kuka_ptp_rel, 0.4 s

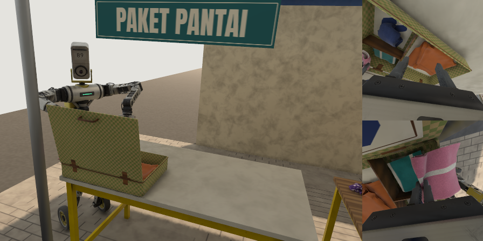R joints 100 44 -119 81 102 -70 101, 512 -284 134, 0 0 -100, -92 -38 1, 7. L joints 104 20 -112 79 -78 54 12, 565 34 211, 27 -27 -93, 70 71 0, 69. Torso joints 456. Base. Camera 1934 -964 808, -63 72 -28, 74 67 6

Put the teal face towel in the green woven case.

R: PTP_REL {A1 -2.02, A2 -3.37, A3 1.13, A4 -5.40, A5 0.97, A6 -0.21, A7 -1.83}
R: GRIP(4.1)
